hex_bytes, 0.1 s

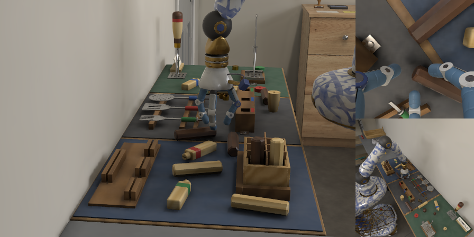R 100 469 1390, 1 100 0, -96 1 -28, 44, tips 0 -31 146, 26 15 146, -26 15 146. Base. Camera 512, 0 32 95, 100 0 0

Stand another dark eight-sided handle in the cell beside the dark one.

80080084B800800800B8B80081A8007E67F380081C7F37FF800800800
